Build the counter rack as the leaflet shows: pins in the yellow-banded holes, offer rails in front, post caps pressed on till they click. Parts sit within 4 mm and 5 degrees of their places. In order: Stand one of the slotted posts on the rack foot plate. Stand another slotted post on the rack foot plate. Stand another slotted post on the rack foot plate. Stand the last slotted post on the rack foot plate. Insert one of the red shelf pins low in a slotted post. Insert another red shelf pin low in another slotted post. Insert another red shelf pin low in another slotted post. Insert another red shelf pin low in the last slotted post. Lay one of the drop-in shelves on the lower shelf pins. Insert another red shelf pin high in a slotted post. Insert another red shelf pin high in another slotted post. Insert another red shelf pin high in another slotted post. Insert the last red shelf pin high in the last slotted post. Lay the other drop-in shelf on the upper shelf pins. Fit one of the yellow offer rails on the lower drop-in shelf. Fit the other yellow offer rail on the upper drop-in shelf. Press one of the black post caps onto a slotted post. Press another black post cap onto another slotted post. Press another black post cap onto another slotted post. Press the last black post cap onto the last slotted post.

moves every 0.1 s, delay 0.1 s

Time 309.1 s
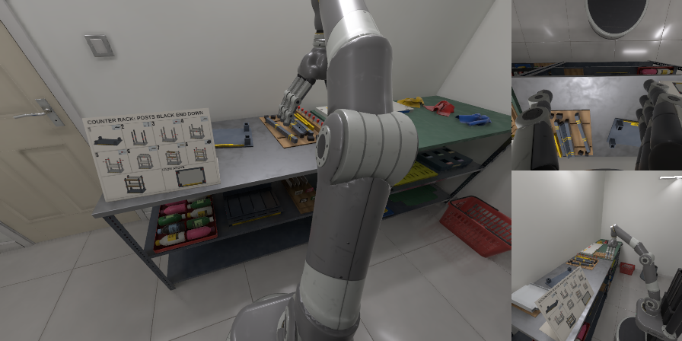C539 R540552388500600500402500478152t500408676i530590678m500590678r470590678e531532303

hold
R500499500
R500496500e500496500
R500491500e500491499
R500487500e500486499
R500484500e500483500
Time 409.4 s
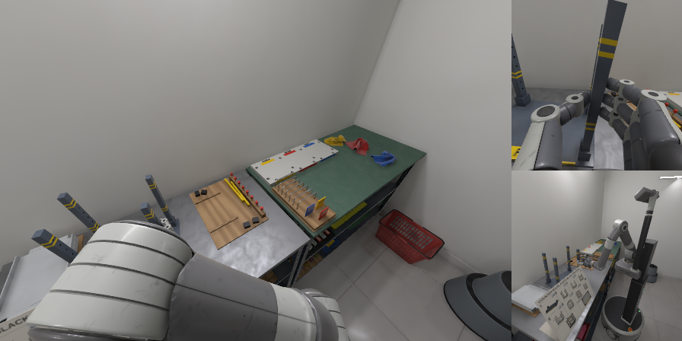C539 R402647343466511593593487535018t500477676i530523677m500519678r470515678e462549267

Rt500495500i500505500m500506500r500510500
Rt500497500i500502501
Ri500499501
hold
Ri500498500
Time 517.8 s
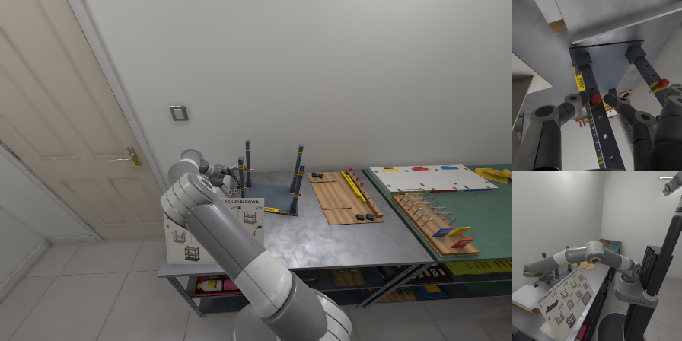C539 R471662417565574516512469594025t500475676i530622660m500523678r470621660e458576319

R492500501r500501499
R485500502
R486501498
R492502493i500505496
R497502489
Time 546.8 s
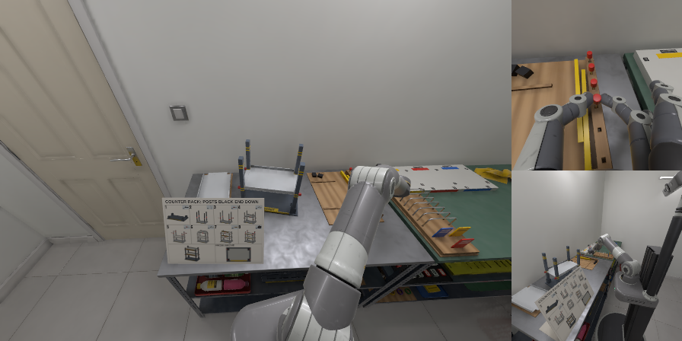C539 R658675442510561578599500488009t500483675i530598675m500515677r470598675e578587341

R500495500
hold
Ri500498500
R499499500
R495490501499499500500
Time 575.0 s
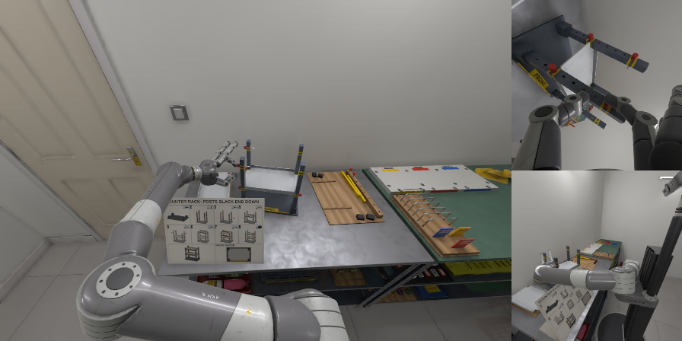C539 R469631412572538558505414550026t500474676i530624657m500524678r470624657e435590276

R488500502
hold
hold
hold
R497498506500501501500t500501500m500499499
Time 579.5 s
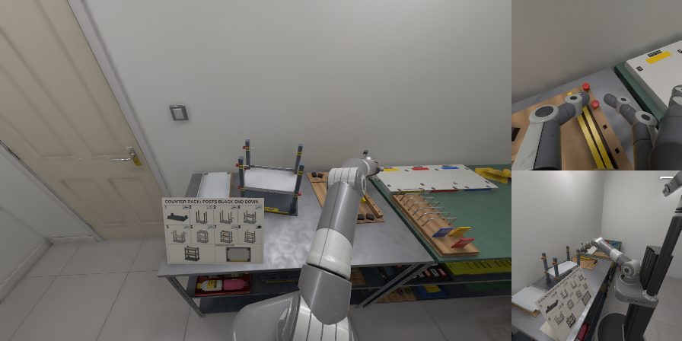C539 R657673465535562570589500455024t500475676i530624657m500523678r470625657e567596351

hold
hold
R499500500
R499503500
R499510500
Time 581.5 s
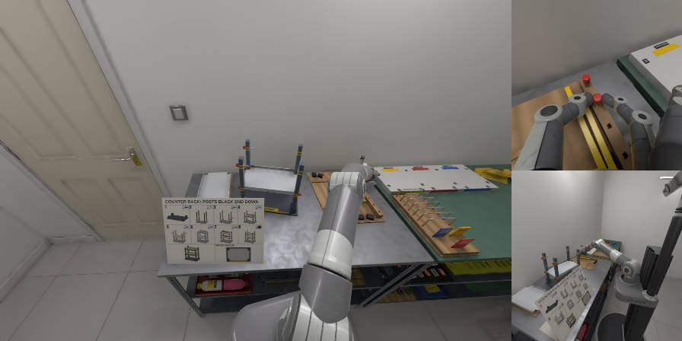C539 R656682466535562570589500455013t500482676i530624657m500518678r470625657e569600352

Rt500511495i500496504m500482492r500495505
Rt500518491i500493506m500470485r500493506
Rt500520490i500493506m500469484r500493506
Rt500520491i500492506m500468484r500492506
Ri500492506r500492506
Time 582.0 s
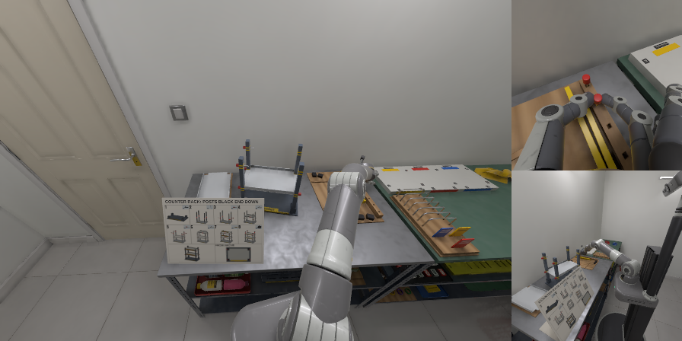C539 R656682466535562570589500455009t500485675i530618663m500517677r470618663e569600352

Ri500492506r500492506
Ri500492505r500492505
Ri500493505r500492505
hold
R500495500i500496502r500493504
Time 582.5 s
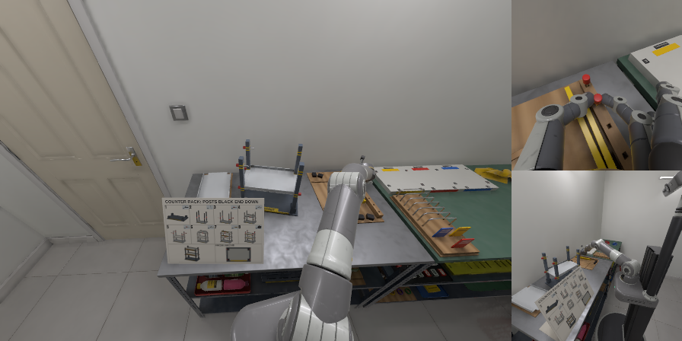C539 R656682466535562570589500455009t500485675i530607671m500517677r470606671e569600352

R500486500i500501499
R500481499
R500481499i500498501r500497501
R500486500
R499493500r500497501
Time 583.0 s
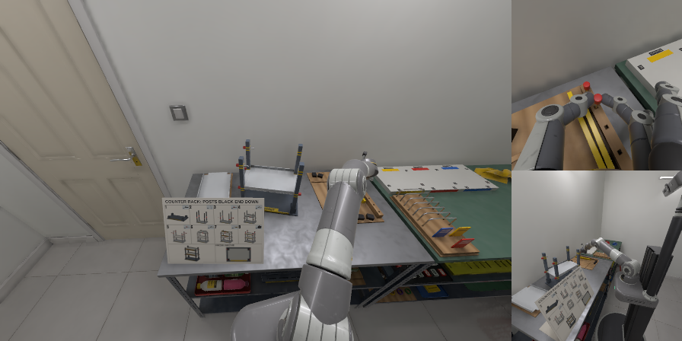C539 R657674466535561571589500455009t500485675i530605672m500517677r470599675e568596351

R499499500i500497501r500496501
hold
Ri500497501r500498501
R498494499500500501500i500496502
R494482497501500505500i500495502
R488475494503500510500
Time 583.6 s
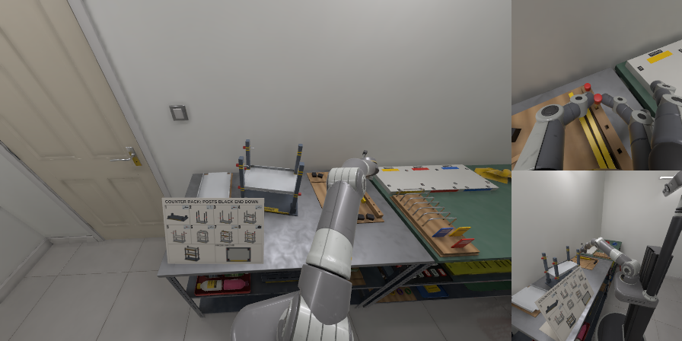C539 R656673466535562570589501455009t500485675i530599674m500517677r470595676e567595351

R482477490504500514500
R477483488504499517500
R474485489504499519500
R472485488504499519500
R468485486504498519500
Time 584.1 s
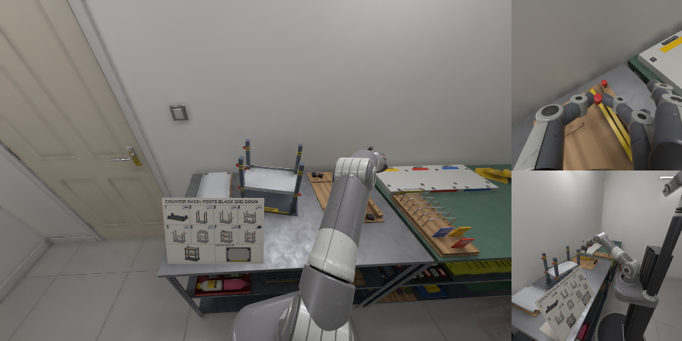C539 R645662461518563575586527456009t500485675i530595676m500517677r470594676e567581346

R464483484504498519500
R460482484504498519500e494474486
R458480484504497519500
R458480485504497519500
R460479485504497519500
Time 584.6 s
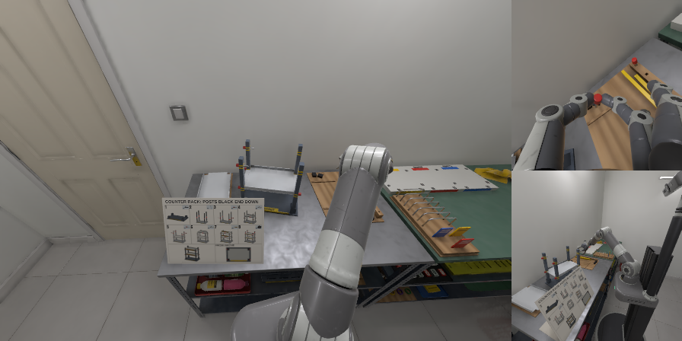C539 R625652453495559581571559462009t500485675i530595676m500517677r470594676e564566337

R462479486504496519500
R463480487504496519500
R465481488504496519500
R467480488504497519500
R470481488504497519500
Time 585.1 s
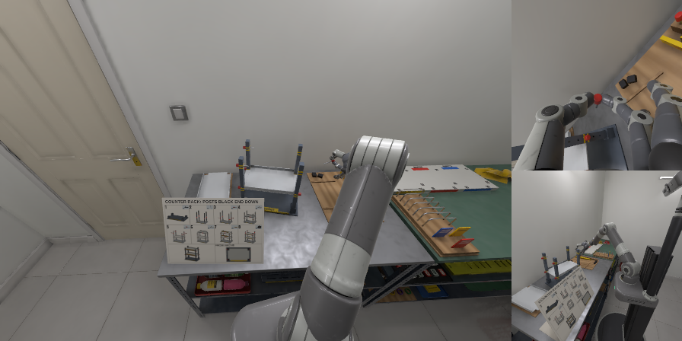C539 R603641446473546584548582470009t500485675i530595676m500517677r470594676e563556329

R471482489504497519500
R474484490504498519500
R473484491504498519500
R470484491504498519500
R471486493504499515500
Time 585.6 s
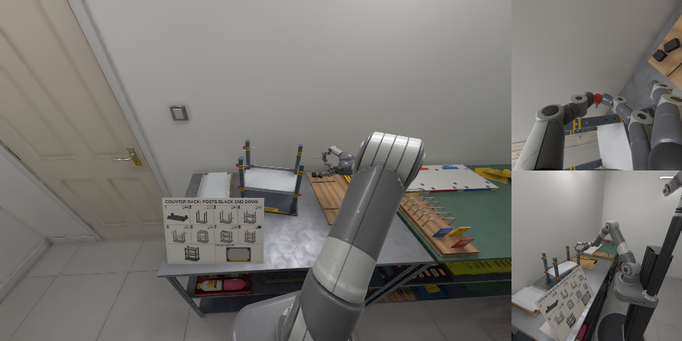C539 R587630440457527586517596478009t500485675i530595676m500517677r470594676e563551323

R472491497503499510500
R479496499501499506500
hold
R499500500
R501500500500499500500
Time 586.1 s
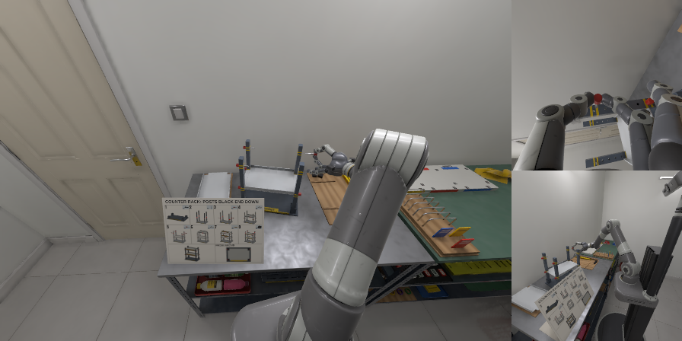C539 R575626438453516587500598482009t500485675i530595676m500517677r470594676e561549321

hold
hold
R495499500
R490498501
R488498501501500500500
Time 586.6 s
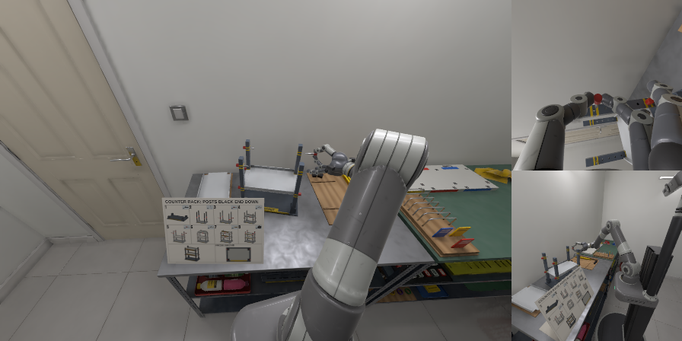C539 R574626438452516586500598482009t500485675i530595676m500517677r470594676e561549321

R490499501
R492500501
R492500501
R492499501
R493499501
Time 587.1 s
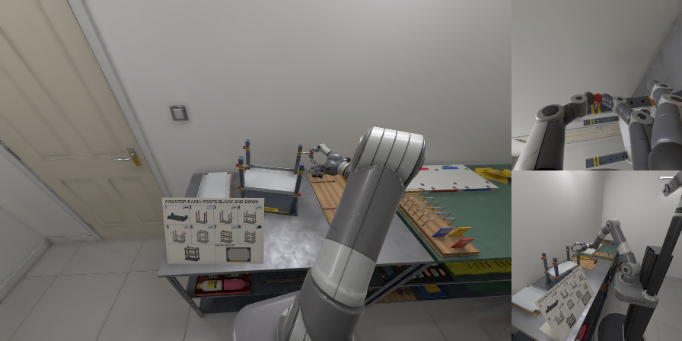C539 R569625439452515586500598483009t500485675i530595676m500517677r470594676e559548321

R496500501
hold
hold
hold
R493500500
R487500501
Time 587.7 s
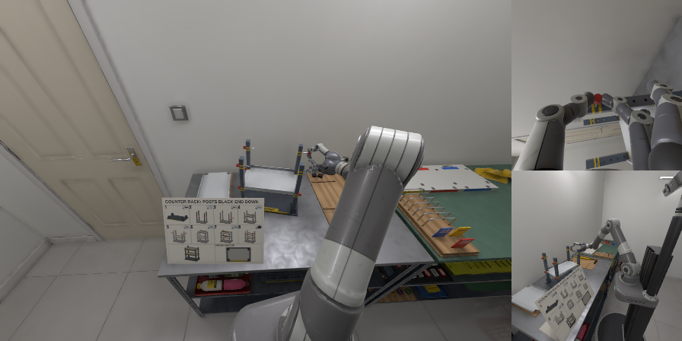C539 R567625439452515586500598483009t500485675i530595676m500517677r470594676e558547321

R484499502
R486499502t500514494m500475489
R492500501t500505498m500491497
Rt500499500m500501500
Rt500498500m500502500
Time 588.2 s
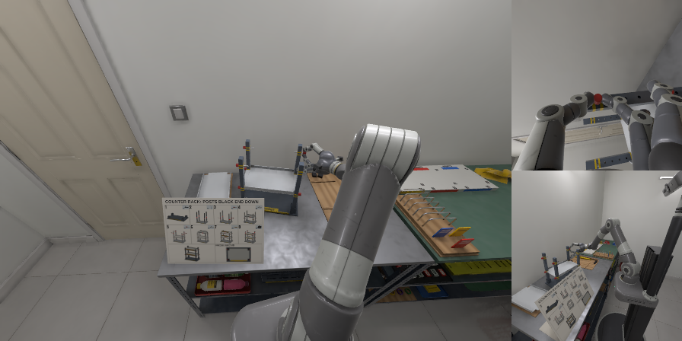C539 R561625440452515586500598483009t500484675i530595676m500517678r470594676e555546321

Rt500497500m500503500
Rt500496500m500503500
Rt500492500i500514493m500505500r500515492
Rt500494500i500520489m500504500r500517491
Ri500522486m500502500r500520488
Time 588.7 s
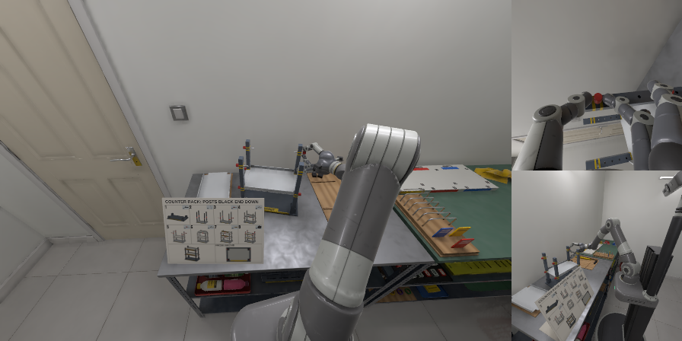C539 R561625440452515586500598483019t500479676i530598675m500522678r470597675e555546321

Rt500498500i500515489r500516489
Ri500511492r500513490
Rr500508493
R501500500i500504497
R508500499i500502498r500502498
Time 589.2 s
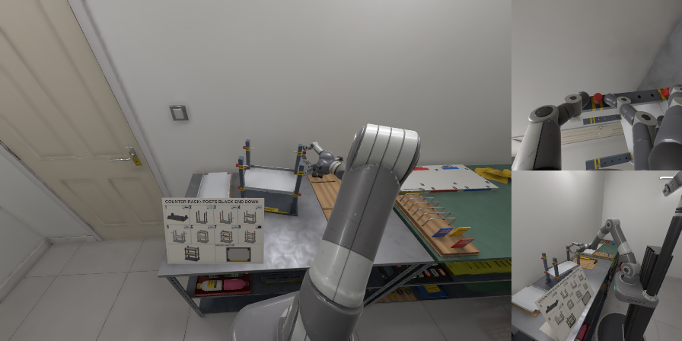C539 R561625440452515586500598483026t500475676i530622659m500524678r470622659e555546321

R515499498
R514496498r500501499
R508492499
R502488501i500503497
R498487502i500503497
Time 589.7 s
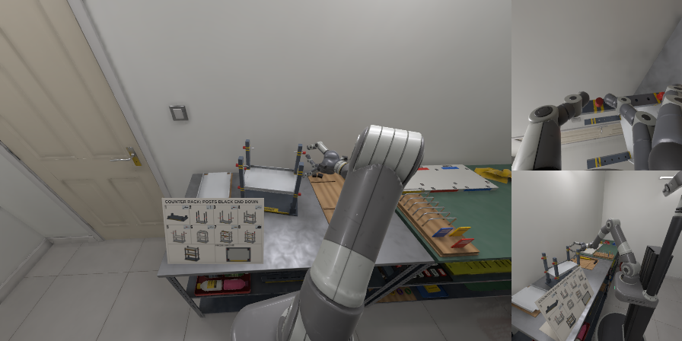C539 R566623439452515586500598483026t500475676i530620661m500524678r470624657e557546320

R495491502i500503497
R493495502i500503497
R492499502i500506494
R493500501
R496500500i500507494
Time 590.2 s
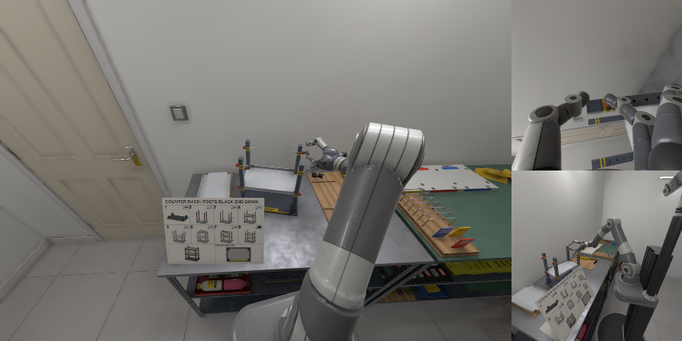C539 R564619440452515586500598483026t500475676i530618663m500524678r470624657e554544319

R498499500
R506500499i500503497
R514500498i500503497
R513500498
R506500499i500505496
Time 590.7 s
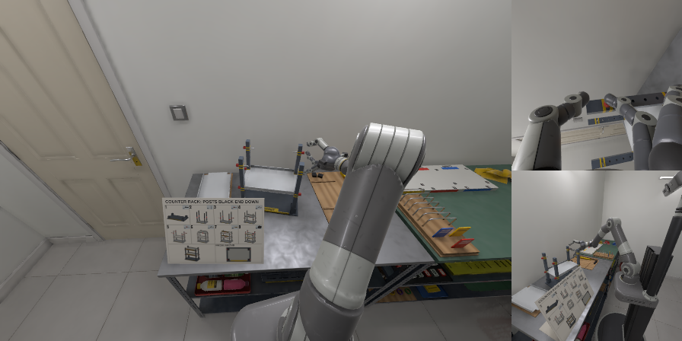C539 R566619440452515586501598483026t500475676i530621661m500524678r470624657e556545319

hold
hold
R512503502499500498500i500501499
R525506504498500495500t500503499i500498502m500495498r500498502
R534512508497499490500t500499500i500499500m500500501r500501500
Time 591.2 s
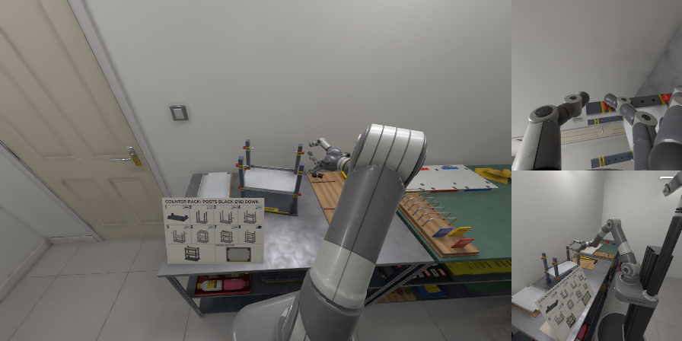C539 R569620440452517586502598482026t500475676i530625657m500524678r470624657e557546320

R537517512497499486500t500502499i500499501m500496499r500499501
R537519516496500484500t500505499i500496503m500493498r500493506
R536519517495501483500t500500501i500504496m500501500r500501500
R535520517496501482500t500499501i500504496m500503501
R534521518496501482500i500503497
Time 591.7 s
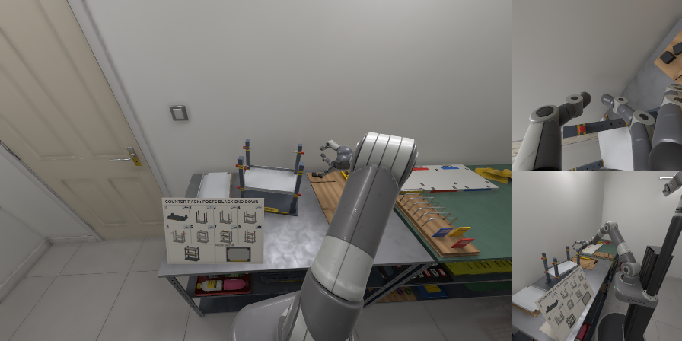C539 R589629447457534584527593475017t500478675i530619662m500518676r470621660e562554326

R534523519496501483500i500503497
R534524520497501483500
R534525521498502482500i500506495
R534525521498502481500
R533525521498502482500
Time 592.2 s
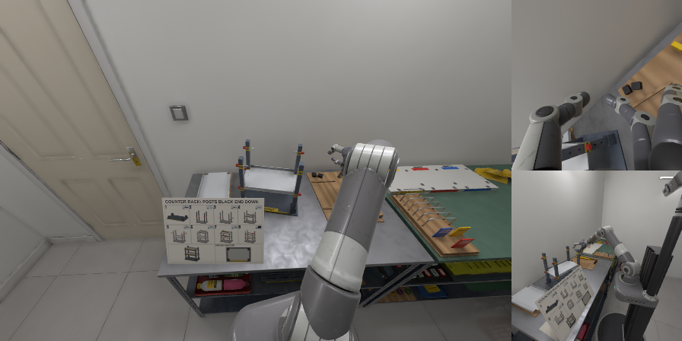C539 R609642457472551581555578470023t500476676i530619662m500522678r470625657e566566336

R532524520499502482500
R532521519499502482500
R531517518498502482500
R531514517498503482500
R531513515498503482500
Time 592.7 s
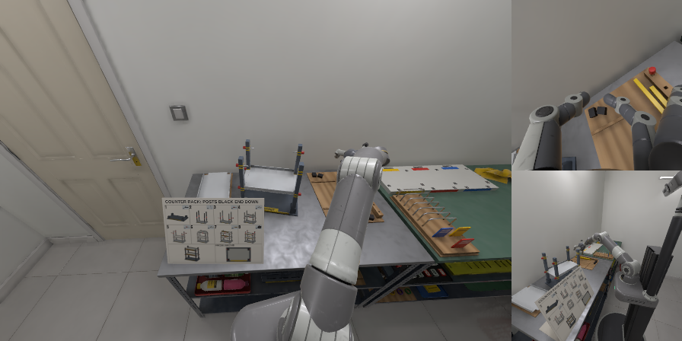C539 R627655468492561579577554466023t500476676i530624657m500522678r470625657e569582345

R531512513497503482500
R530512512497503482500
R528513511497503482500
R527515510497504483500
R525518509497504484500
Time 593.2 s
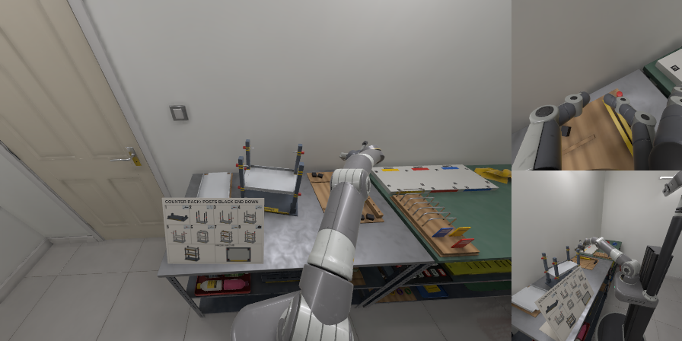C539 R645662475516565575589523461023t500476676i530624657m500522678r470625657e570597350

R522520507498504485500
R516520505499503489500
R509518503499502493500
R504512501
R500504501501501499500
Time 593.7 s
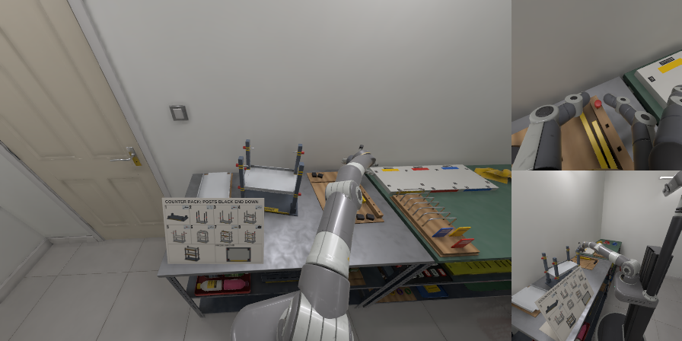C539 R655673477534563570590501456023t500476676i530624657m500522678r470625657e571613353

hold
hold
R501507500
R501513500
R501514500500501500500
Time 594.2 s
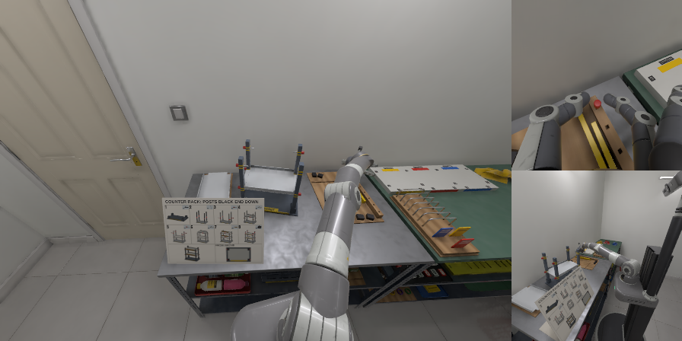C539 R656675478535562570589500455023t500476676i530624657m500522678r470625657e571614353

R501510500
R500511499
R500510500
R500505500
R500501500
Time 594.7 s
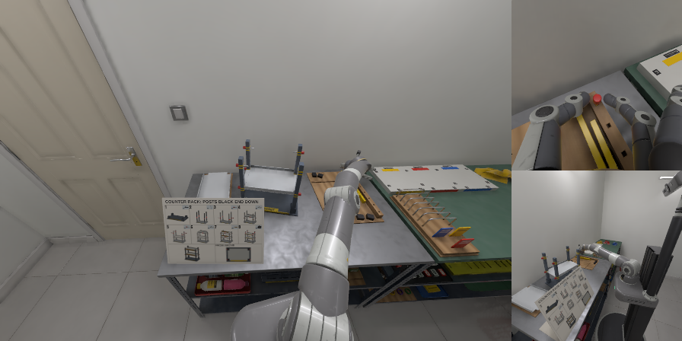C539 R656681478536562570589501454023t500476676i530624657m500522678r470625657e572619353

hold
Rt500504500m500497500
Rt500505500m500496500
Rm500496500
Rt500505500m500496500
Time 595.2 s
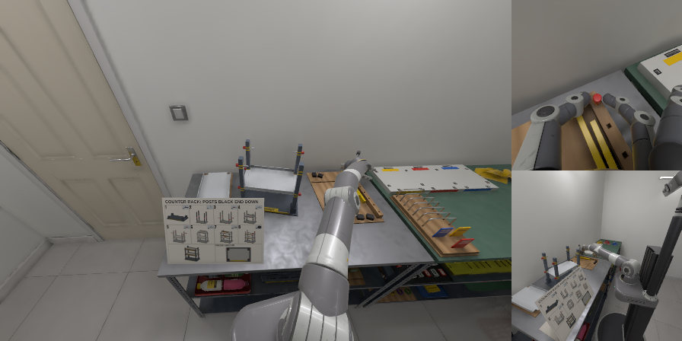C539 R656682478536562570589501454019t500478676i530624657m500520678r470625657e572619353

Rt500505500m500496500
Rt500505500m500496500
Rt500504498m500493497r500499501
Rt500511495i500497503m500481492r500495505
Rt500518491i500493506m500470485r500493506
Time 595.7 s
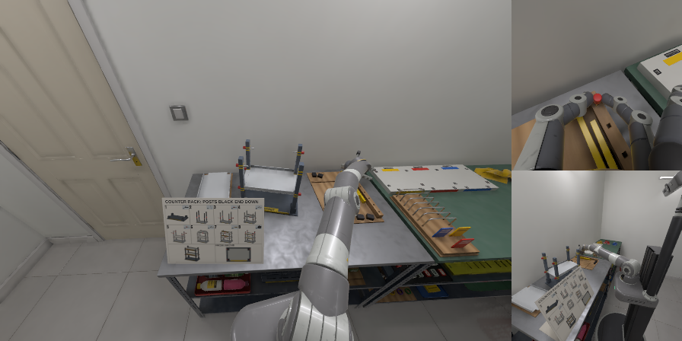C539 R656682478536562570589501454012t500483676i530624657m500518678r470625657e572619353

Rt500520490i500491508m500469484r500493506
Rt500520491i500492506m500468484r500492506
Ri500491506r500492506
Ri500494504r500492506
Ri500498501r500492505
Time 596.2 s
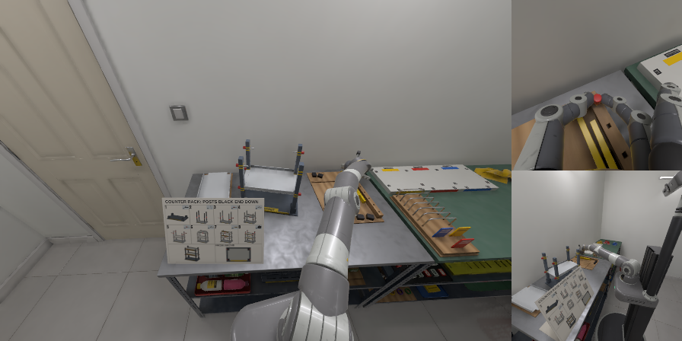C539 R656682478536562570589500454009t500484675i530610669m500516677r470614665e572619353

Rr500492505
Rr500493504
R500498500r500493504
R500491500
R500483500i500505497r500495502
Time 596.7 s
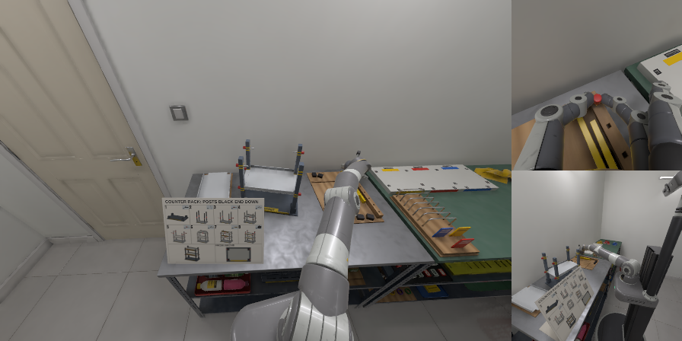C539 R656682478536562570589500454009t500484675i530603674m500516677r470603673e572619353

R499479499
R500482499r500497501
R500490500r500496502
hold
hold
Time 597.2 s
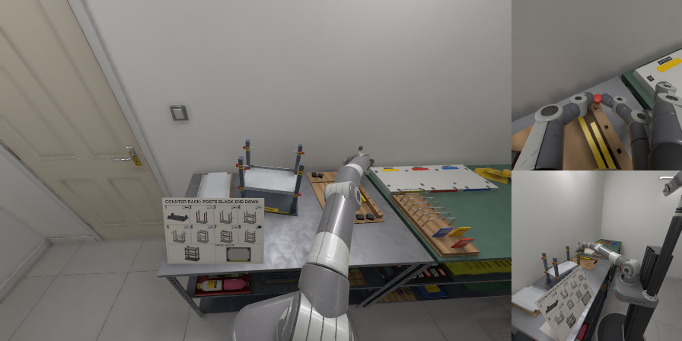C539 R656673478536562570589501454009t500484675i530607671m500516677r470597675e571613353

R497488496500500502500
R493475491499501505500
R485467481497503511500
R478468470495504518500e482452496
R473468462494505522500
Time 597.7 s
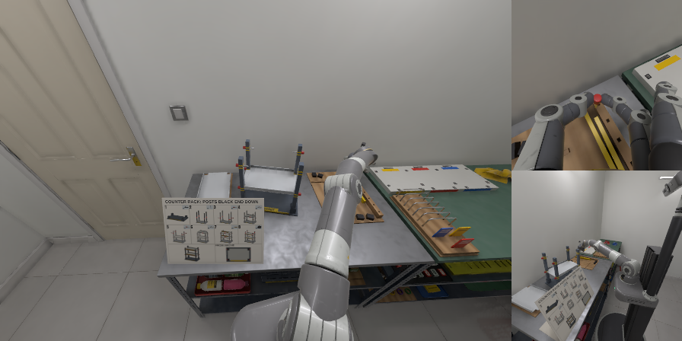C539 R653665474531566568588507453009t500484675i530607671m500516677r470594677e567601353

R469470457494506524500
R466472456494507525500
R465475456494507525500
R463477456495507524500
R462479457495507523500
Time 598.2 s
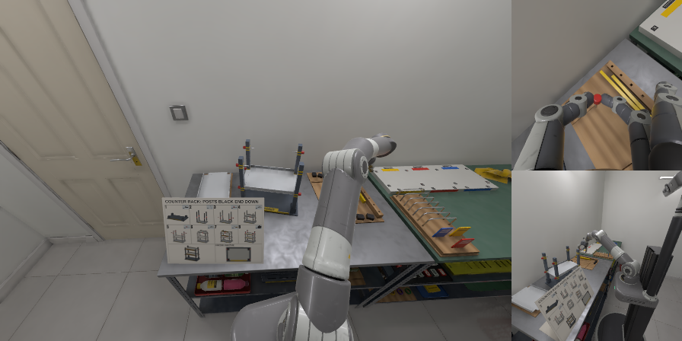C539 R635649451507579561571539441009t500484675i530608671m500516677r470594677e557573346

R459480458496506523500
R458482460496506523500
R457482460496506522500
R456483461496506522500
R455483462496506522500
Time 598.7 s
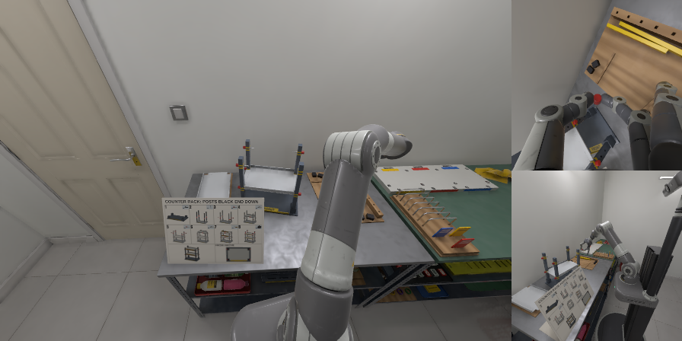C539 R611639429482580558541559431009t500484675i530608671m500516677r470594677e549553332

R455484462496505522500
R455484462497505522500
R454484463497505522500
R453485466497504521500
R454487471498504519500
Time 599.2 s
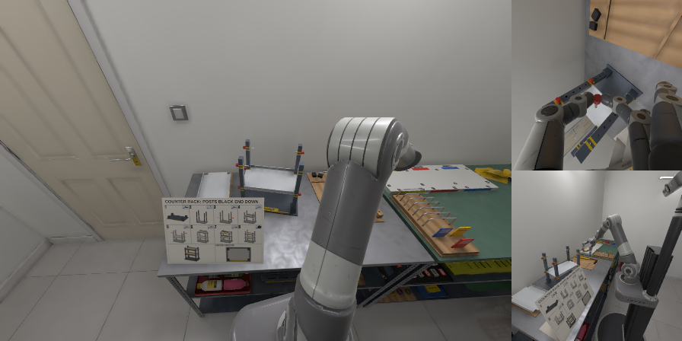C539 R585629408459570558507566425009t500484675i530608671m500516677r470594677e542539315

R461491481498502513500
R471495491499500507500
R484499498499500504500
hold
hold
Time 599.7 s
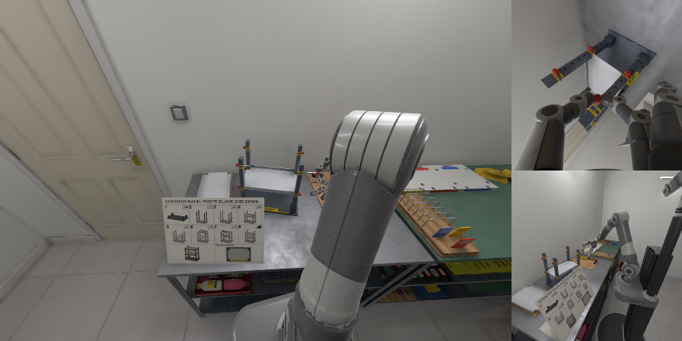C539 R567625399448561560490565425009t500484675i530608671m500516677r470594677e538532304

hold
R495499500499499500500
R490498501
R488498502
R489499502
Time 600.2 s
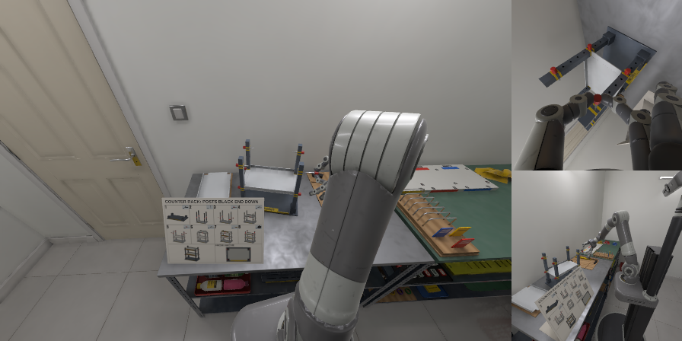C539 R565625400447562558490564424009t500484675i530608671m500516677r470594677e537532304

R492500501
R493500501
R495500501
hold
hold
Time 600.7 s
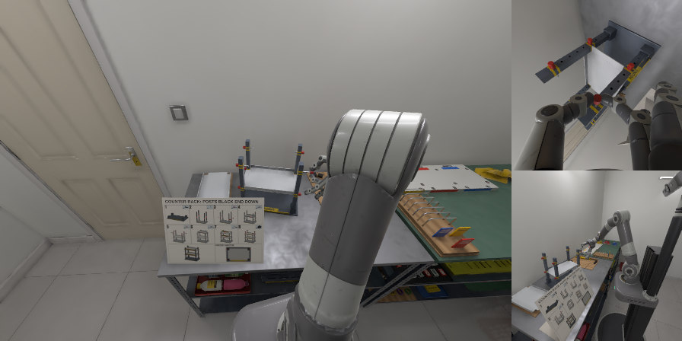C539 R561624400447562558490564424009t500484675i530608671m500516677r470594677e535531302

hold
hold
hold
R493500501
R487500501
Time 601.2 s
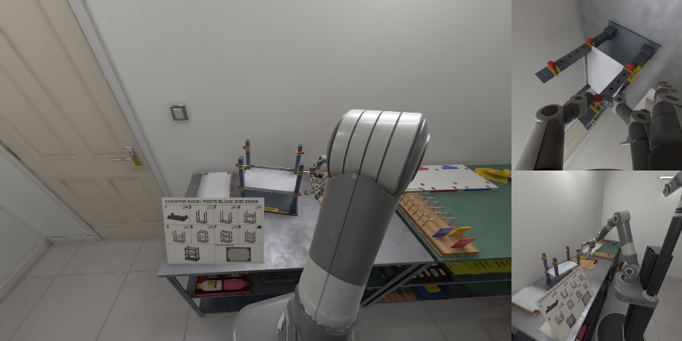C539 R561624400447562558490564424009t500484675i530608671m500516677r470594677e535531302

R484499501
R486499502t500515494m500475489
R492500501t500505498m500491497
Rt500499500m500501500
Rt500498500m500502500
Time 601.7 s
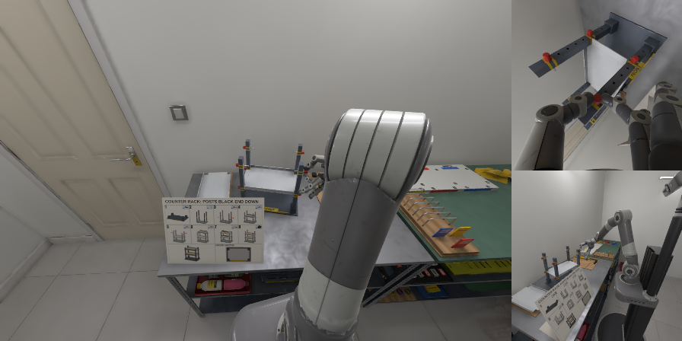C539 R554624401447562558490564424009t500483675i530608671m500516678r470594677e533530299

Rt500497500m500503500
Rt500496500m500503500
Rt500493500i500508494m500505500r500515492
Ri500507495m500504500r500520488
Ri500513490r500521487
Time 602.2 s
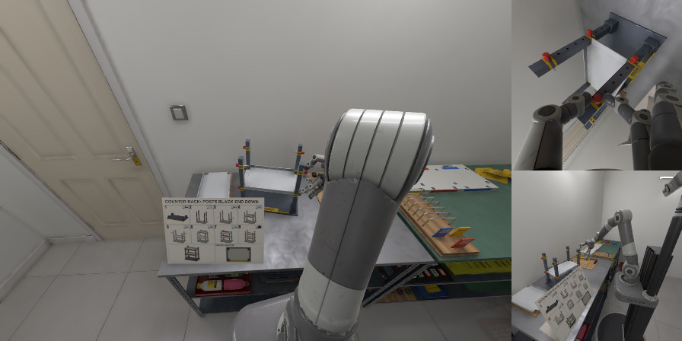C539 R554624401447562558490564424019t500478675i530608670m500521678r470597675e533530299

Rr500516489
Ri500506495r500511492
Ri500505495r500507494
R501500500i500505496
R508500499r500502498
